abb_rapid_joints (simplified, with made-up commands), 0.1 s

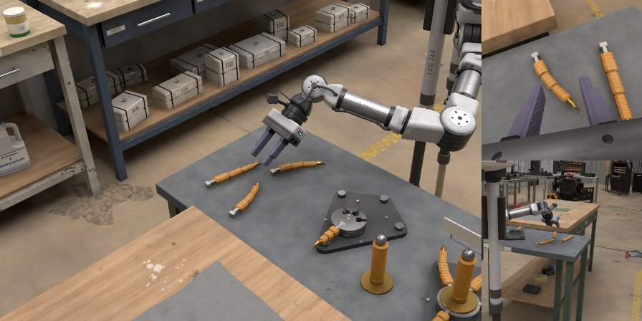R joints -15 73 77 97 148 74 -56, 852 -350 959, 73 -31 -61, -38 -92 0, 42. Torso joints 633. Base. Camera 1933 375 1875, -66 -48 -58, -56 83 -6
MoveAbsJ [-14.6,73.0,76.9,96.7,148.4,73.6,-56.3], v10, fine, tool0;
g_MoveTo 42.1;
Set_torso [633.2];
Set_base [0.0,0.0,0.0];

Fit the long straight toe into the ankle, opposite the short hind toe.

MoveAbsJ [-13.6,73.1,76.9,95.7,148.9,73.2,-56.6], v40, fine, tool0;
Set_base [-0.1,-0.1,0.0];
